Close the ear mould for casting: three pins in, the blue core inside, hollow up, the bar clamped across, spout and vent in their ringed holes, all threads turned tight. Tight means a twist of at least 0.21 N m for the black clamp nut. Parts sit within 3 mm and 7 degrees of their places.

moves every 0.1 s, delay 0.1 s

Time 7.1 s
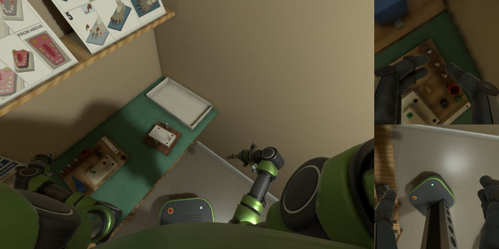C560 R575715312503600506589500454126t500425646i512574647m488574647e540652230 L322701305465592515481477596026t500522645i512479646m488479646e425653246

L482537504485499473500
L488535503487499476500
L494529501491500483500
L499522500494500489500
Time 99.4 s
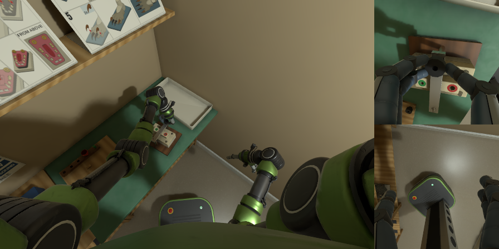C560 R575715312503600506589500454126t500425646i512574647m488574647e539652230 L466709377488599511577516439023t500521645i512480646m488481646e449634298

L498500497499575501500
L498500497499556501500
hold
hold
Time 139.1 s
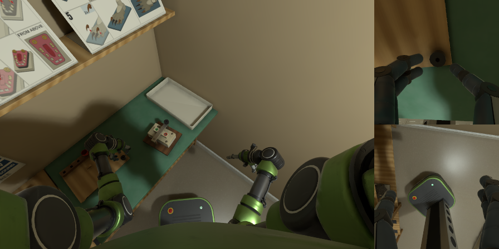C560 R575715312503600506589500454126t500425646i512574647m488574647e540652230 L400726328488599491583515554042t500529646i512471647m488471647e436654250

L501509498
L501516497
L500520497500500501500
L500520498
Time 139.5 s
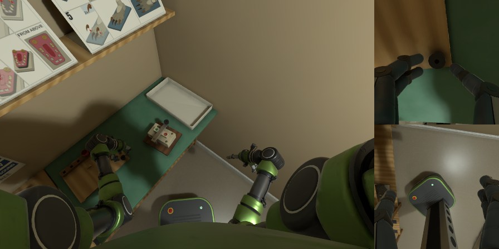C560 R575715312503600506589500454126t500425646i512574647m488574647e540652230 L400729328488599491583515554041t500529646i512471647m488472647e436654251

L500517499
L501511499
hold
hold
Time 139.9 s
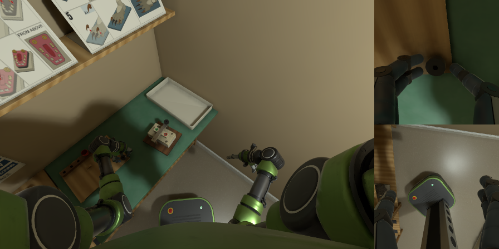C560 R575715312503600506589500454126t500425646i512574647m488574647e540652230 L400734328487599491583516554041t500529646i512472647m488472647e435654251

hold
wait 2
Lt500495500i500506500m500505500
hold
Lt500495500i500506500m500505500
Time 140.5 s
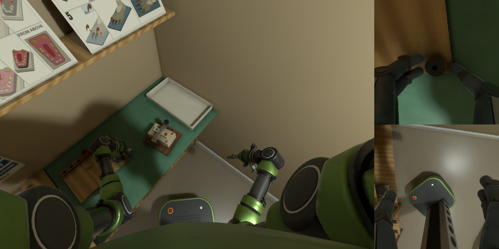C560 R575715312503600506589500454126t500425646i512574647m488574647e540652230 L400734328487599491583516554039t500529646i512473647m488473647e435654251

Li500506500m500505500
Lt500501500i500506500m500505500
Li500506500m500505500
Lt500501500i500500499m500505500
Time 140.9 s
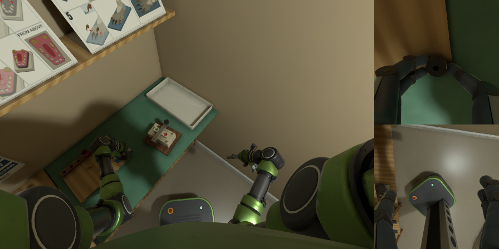C560 R575715312503600506589500454126t500425646i512574647m488574647e540652230 L400734328487599491583516554028t500524646i512480647m488479647e435654251

Lm500505500
Lm500505500
Lt500497499i500503499m500501499
Lt500494498i500506499m500503498
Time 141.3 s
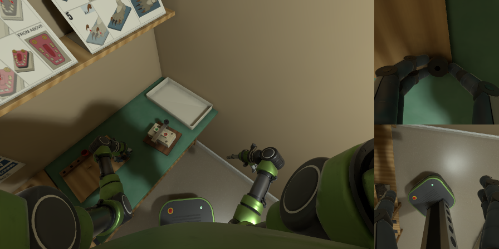C560 R575715312503600506589500454126t500425646i512574647m488574647e540652230 L400734328487599491583516554027t500526646i512480646m488483647e435654251

hold
Lt500494499m500504499
Lt500494499
hold
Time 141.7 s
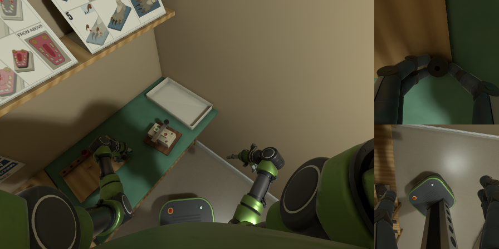C560 R575715312503600506589500454126t500425646i512574647m488574647e540652230 L400734328487599491583516554025t500525645i512482646m488483646e435654251

Li500505499
hold
hold
L500492500
L500483500501500500500
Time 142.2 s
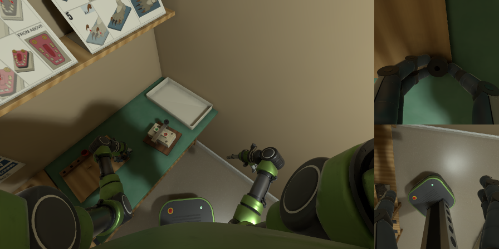C560 R575715312503600506589500454126t500425646i512574647m488574647e540652230 L400734328487599491583516554025t500524645i512482647m488483647e435654251

L503469500504500501500
L507459501508501503500
L517451504518502506500
L528447508527504509500
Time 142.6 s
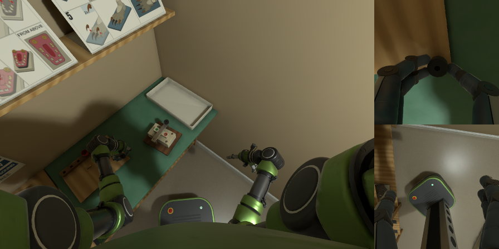C560 R575715312503600506589500454126t500425646i512574647m488574647e540652230 L401727328486599495583515554025t500524645i512482647m488483647e437655248

L541448514533506509500t500493498i500506498m500506498
L551450519534508507500i500507498
L559455524527510502500t500492498m500507498
L564461528518511498500m500506498
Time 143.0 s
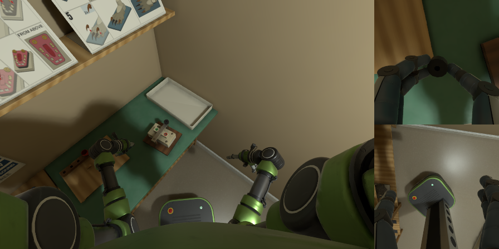C560 R575715312503600506589500454126t500425646i512574647m488574647e540652230 L411711333478594524585506553024t500524645i512482646m488483646e446655233

L567466532510512495500
L569472533506512494500
L571475535504511494500
L573479534503511495500
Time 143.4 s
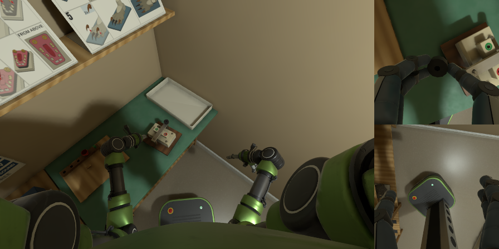C560 R575715312503600506589500454126t500425646i512574647m488574647e540652230 L431700343484590541590496543024t500524645i512482646m488483646e445655229

L574481534502511496500
L574484534500511496500
L574488534500510497500
L572492534500509498500
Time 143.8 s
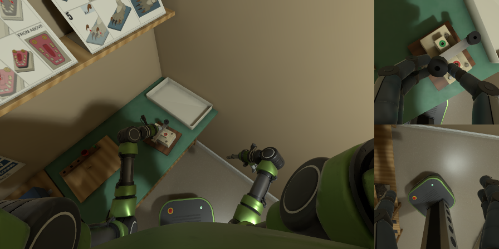C560 R575715312503600506589500454126t500425646i512574647m488574647e540652230 L453694353493589545594492532024t500524645i512482646m488483646e443655237

L564498530
L555503526501504498500
L540508518
L526511511501502499500
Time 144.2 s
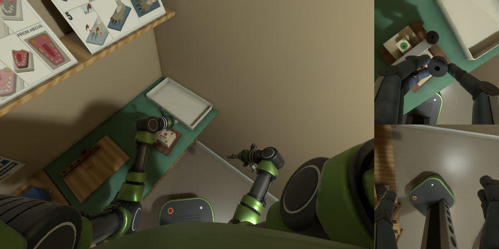C560 R575715312503600506589500454126t500425646i512574647m488574647e539652230 L474693363497589545596490525024t500524645i512482646m488483646e444655249

L513509505
Lt500495499i500505498m500504499
hold
hold
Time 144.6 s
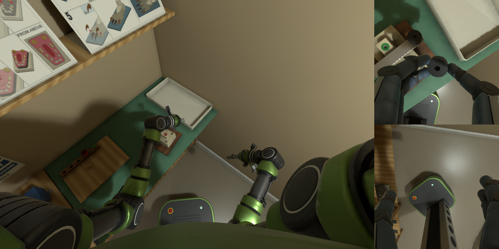C560 R575715312503600506589500454126t500425646i512574647m488574647e539652230 L480696366498589545597490524024t500524645i512482646m488483646e445654253

hold
B498503500
B492512500
B484526500
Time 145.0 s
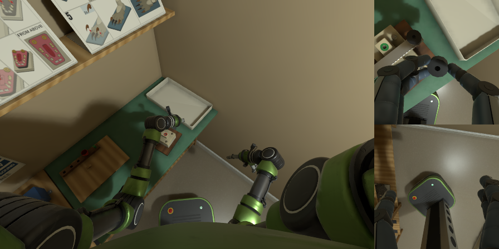C560 R574715312503600506589500454126t500425646i512574647m488574647e539652230 L480696366499589545597490524025t500525645i512483646m488483646e445654252

L497498496500500499500 B477538499
B471547499
B468552499
B468552499
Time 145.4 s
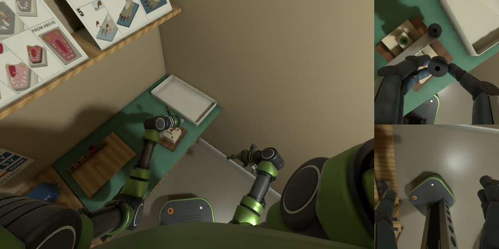C560 R573715311503600506589500454126t500425646i512574647m488574647e537652228 L479696365499589545597489524025t500525645i512483646m488483646e443654251

B471547499
B476537500
B484525500
B493512500
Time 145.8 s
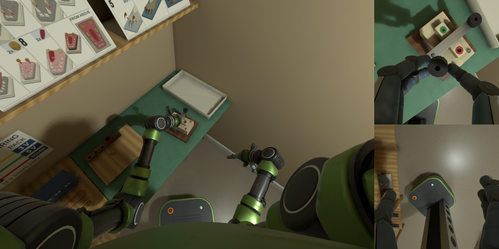C560 R576715313504600506589500454126t500425646i512574647m488574647e542653231 L482696367500589545596488524025t500525645i512483646m488483646e448654254

L504501502
hold
hold
hold
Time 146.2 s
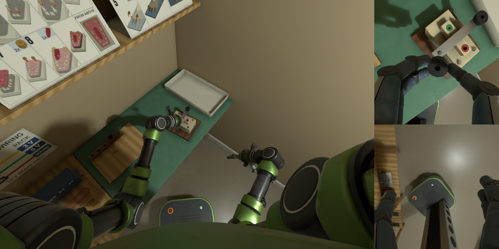C560 R575715312503600506589500454126t500425646i512574647m488574647e540653230 L481696366499589545597489524025t500525645i512483646m488483646e446654253

hold
hold
hold
hold
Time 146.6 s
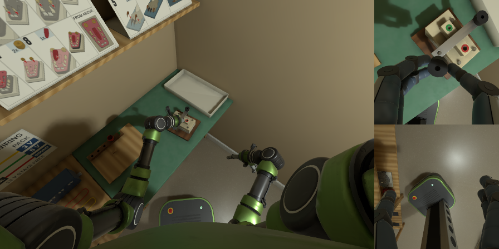C560 R575715312503600506589500454126t500425646i512574647m488574647e540652230 L481696366499589545597489524025t500525645i512483646m488483646e446654253

hold
hold
hold
hold
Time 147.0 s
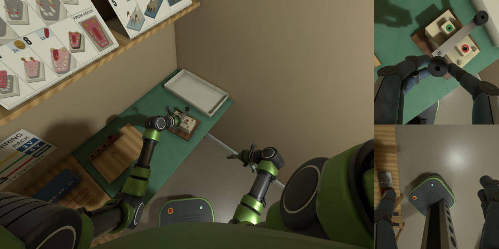C560 R574715312503600506589500454126t500425646i512574647m488574647e539652230 L480696366499589545597489524025t500525645i512483646m488483646e445654253

L500497502497500501500
L502497507494500502500
L504498513488500503500
L506503516482500505500
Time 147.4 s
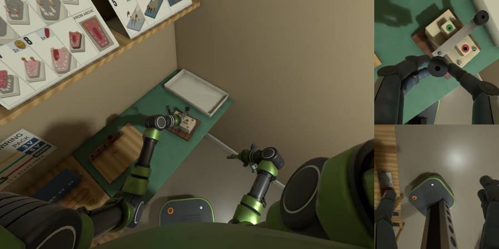C560 R575715312503600506589500454126t500425646i512574647m488574647e540652230 L481696367499590543597490524025t500525645i512483646m488483646e446654255

L506507519475500507500
L506512519471500508500
L505515516471499509500t500493498i500506498
L504516512474499508500t500492498i500507498m500505499
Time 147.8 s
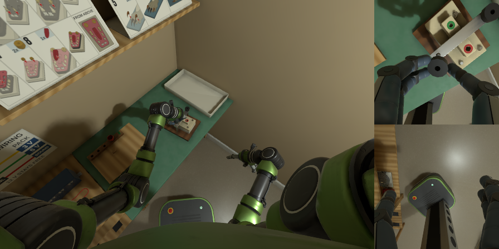C560 R575715312503600506589500454126t500425646i512574647m488574647e539652230 L482698372493597522597502525025t500525645i512483646m488483646e450649272

L502516506481500506500m500505498
L501514502488500503500
L499510499
Lt500495499i500505498m500503499
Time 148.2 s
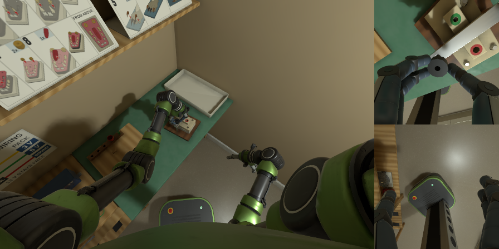C560 R574715312503600506589500454126t500425646i512574647m488574647e539652229 L483704374485599498596515523024t500524645i512483646m488484646e454641287

hold
hold
hold
hold
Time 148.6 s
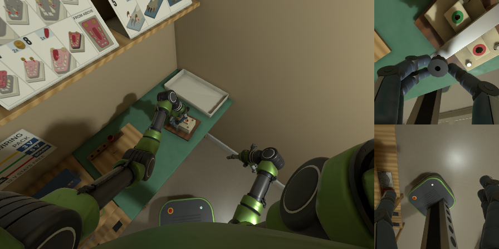C560 R575715312503600506589500454126t500425646i512574647m488574647e539652230 L483705375485599496596515523025t500525646i512483646m488484646e454640289

hold
L499500499501500500500
L497502500502500499500
L496504500503500498500
L497505500
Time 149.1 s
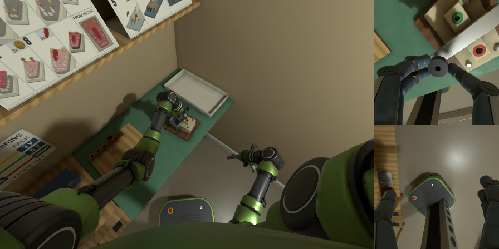C560 R575715312503600506589500454126t500425646i512574647m488574647e539652229 L483705375485599497596515523025t500525646i512483646m488484646e454640288

L498505499
L500505499
L500505499
L500505499
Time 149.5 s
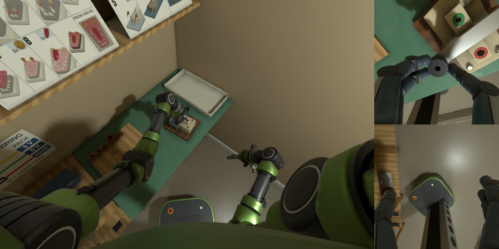C560 R575715312503600506589500454126t500425646i512574647m488574647e539652230 L482707375487599499596513523025t500525646i512483646m488484646e454641288

L500505499
L500505499
L500504499
L499499499t500494498i500506498m500505498
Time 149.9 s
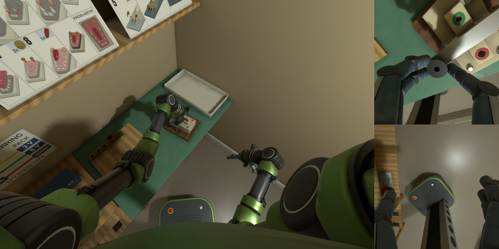C560 R575715312503600506589500454126t500425646i512574647m488574647e539652230 L482709375487599499596513523024t500524645i512483646m488483646e454641288

hold
hold
hold
hold
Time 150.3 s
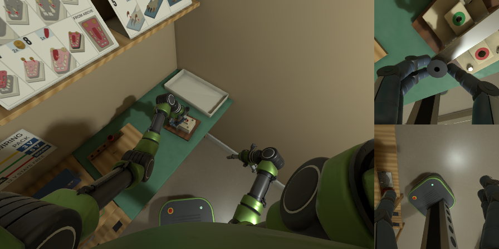C560 R574715312503600506589500454126t500425646i512574647m488574647e539652230 L482709375487599499596513523024t500524645i512483646m488483646e453641288

hold
L501499499499523502500t500495499m500505499
L503500498498547503500t500494499
L503500498498567503500
L502499497499575502500t500493498i500507498m500506498
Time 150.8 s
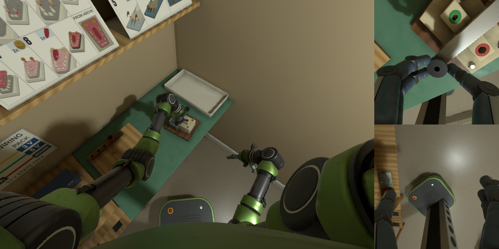C560 R575715312503600506589500454126t500425646i512574647m488574647e539652230 L482709375485599501599515506024t500524645i512483646m488483646e454639290

L501499497499578500500t500493498i500509497m500508497
L500499496499579500500t500492498i500510497m500509497
L500499496499579500500
L499499496499579500500
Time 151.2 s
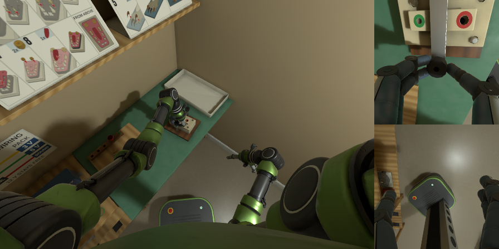C560 R575715312503600506589500454126t500425646i512574647m488574647e539652230 L483709375488599512572517433023t500523645i512482646m488483647e457633297

L499499497499579501500
L498499497499579501500
L498499497499579501500
L497499498499579501500
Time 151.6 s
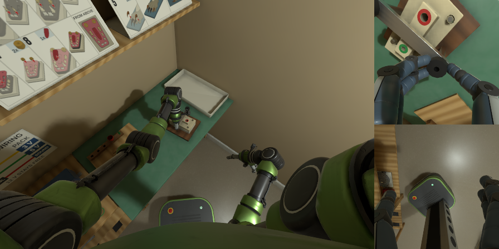C560 R575715312503600506589500454126t500425646i512574647m488574647e539652229 L483709375501599517498517402023t500523645i512483646m488483647e460629302

L497499498499579502500
L497499499500579502500
L497500499500579502500
L497500500501579501500
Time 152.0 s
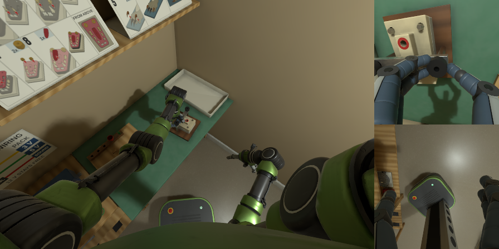C560 R574715312503600506589500454126t500425646i512574647m488574647e539652229 L482709375513599510425517436023t500523645i512483646m488483647e462629300

L498499500501579501500
L498499501501579501500
L498500501501580501500
L499500501502580501500
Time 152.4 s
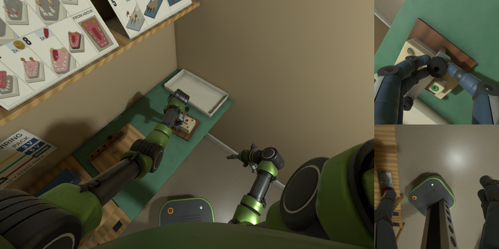C560 R574715312503600506589500454126t500425646i512574647m488574647e539652229 L482709375517599497402517513023t500523645i512483646m488483647e462635294

L499499501502580500500
L500499501502579500500
L500500501502579499500
L501499502502575499500
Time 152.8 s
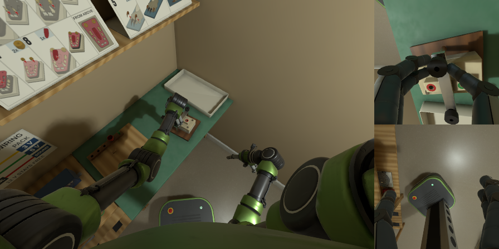C560 R574715312503600506589500454126t500425646i512574647m488574647e539652230 L482709375509599485445517582023t500524645i512483646m488483647e459640288

L500499502502555499500
L500499502502533499500
L500499502502514499500
hold
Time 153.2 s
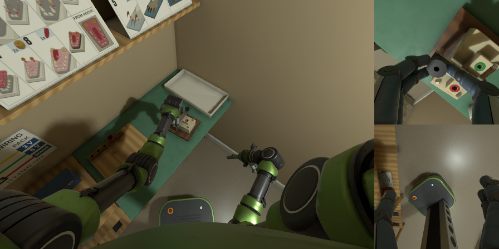C560 R575715312503600506589500454126t500425646i512574647m488574647e539652230 L483709375498599483507517598023t500523645i512483646m488483647e457642285

hold
hold
L499499502501491499500t500495498i500508497m500507497
L499499502501481499500t500498499i500503499m500503499
